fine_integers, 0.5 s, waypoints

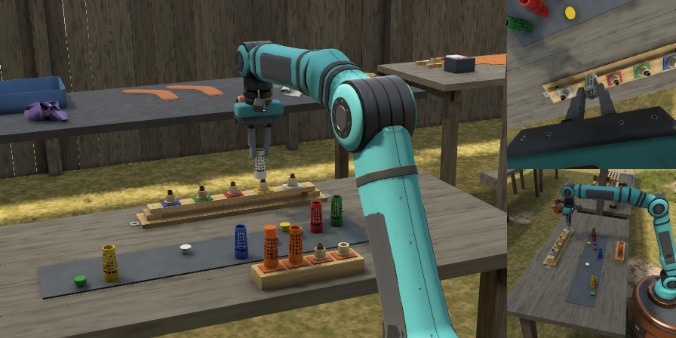R 853 86 155, 0 0 -100, 0 100 0, 23. Camera -786 497 634, 93 -22 -30, -24 -97 -3
85321,8604,15547,29,-31385,-40,2337

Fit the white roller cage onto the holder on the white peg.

90279,-1108,15038,29,-31415,29,2041
